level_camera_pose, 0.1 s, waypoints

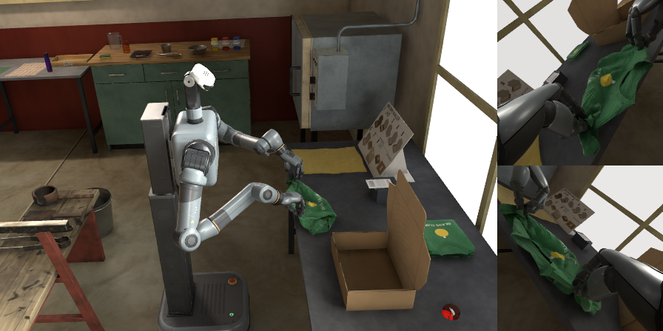R 161 1139 1638, 31 94 12, 87 -33 37, 0, tips 15 42 124, 24 53 125, 6 55 126, -13 48 121. L 173 1124 1894, 9 100 -4, -91 9 41, 0, tips 16 -39 124, 24 -54 126, 6 -55 124, -13 -48 121. Base. Camera 1210, -2 48 87, 100 4 0
R540785660531594512587467537000t500500500i500500500m500500500r500500500 L543781723509600496409509541000t500500500i500500500m500500500r500500500 B500500500

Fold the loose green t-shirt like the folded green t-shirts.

R541782658528595511588470537000t507534482i498478489m500486493 Lt506466482i498523489m500509496
